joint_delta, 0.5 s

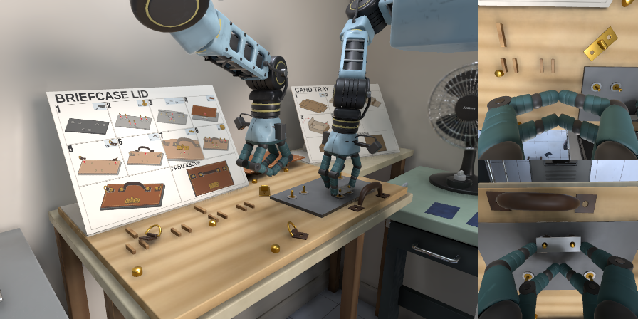R joints 86 5 -134 113 -120 54 -149, 273 -24 48, 7 0 -100, 0 100 0, 60, tips 18 -38 131, 19 39 131, -19 8 131, -19 -5 131. L joints 67 53 -104 123 -120 71 -14, 333 169 94, 0 0 -100, 0 -100 0, 0, tips 19 7 108, 19 -7 107, -19 -6 108, -19 7 107. Torso joints 836. Base. Camera -135 660 314, 72 -64 -26, -67 -75 -1

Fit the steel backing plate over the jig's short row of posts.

R489496494487493495500485t500503500i500495500m500495498r500505498 Lt500500500i500500500m500499500r500500500 B500500500
